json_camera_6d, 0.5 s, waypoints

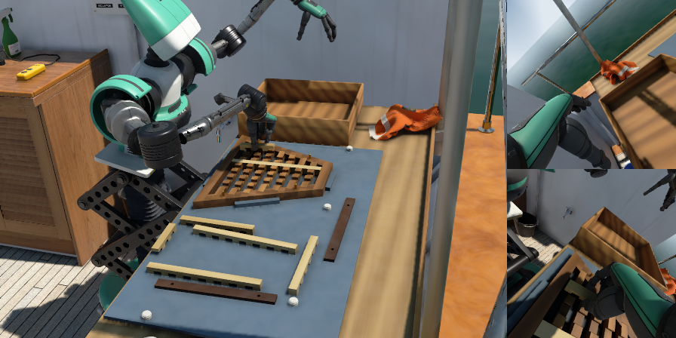R 8 -77 1745, -2 87 49, 28 -47 84, 0, tips 15 33 125, 21 62 125, 6 34 76, -13 63 122, -19 33 63. L 219 -464 2027, 5 88 48, -95 -11 30, 96, tips 15 12 123, 21 -106 124, 4 -106 125, -12 -107 122, -28 -104 102. Base. Camera 1677, -6 -88 -48
{"right": {"position": [0.008, -0.077, 1.745], "rotation": [-0.959, -0.151, 0.239, 0.282, -0.467, 0.838], "gripper": 0.000, "thumb": [0.015, 0.033, 0.125], "index": [0.021, 0.062, 0.125], "middle": [0.006, 0.034, 0.076], "ring": [-0.013, 0.063, 0.122], "little": [-0.019, 0.033, 0.063]}, "left": {"position": [0.219, -0.464, 2.027], "rotation": [-0.318, 0.469, -0.824, -0.947, -0.107, 0.304], "gripper": 0.096, "thumb": [0.015, 0.012, 0.123], "index": [0.021, -0.106, 0.124], "middle": [0.004, -0.106, 0.125], "ring": [-0.012, -0.107, 0.122], "little": [-0.028, -0.104, 0.102]}, "base": [0.000, 0.000, 0.000]}

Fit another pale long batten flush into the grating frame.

{"right": {"position": [0.009, -0.070, 1.748], "rotation": [-0.960, -0.150, 0.238, 0.281, -0.467, 0.839], "gripper": 0.000, "thumb": [0.015, 0.041, 0.123], "index": [0.021, 0.056, 0.124], "middle": [0.006, 0.034, 0.076], "ring": [-0.012, 0.061, 0.121], "little": [-0.019, 0.033, 0.063]}, "left": {"position": [0.219, -0.464, 2.027], "rotation": [-0.318, 0.469, -0.824, -0.946, -0.106, 0.306], "gripper": 0.096, "thumb": [0.015, 0.012, 0.123], "index": [0.021, -0.106, 0.124], "middle": [0.004, -0.106, 0.125], "ring": [-0.012, -0.107, 0.122], "little": [-0.028, -0.104, 0.102]}, "base": [0.000, 0.000, 0.000]}
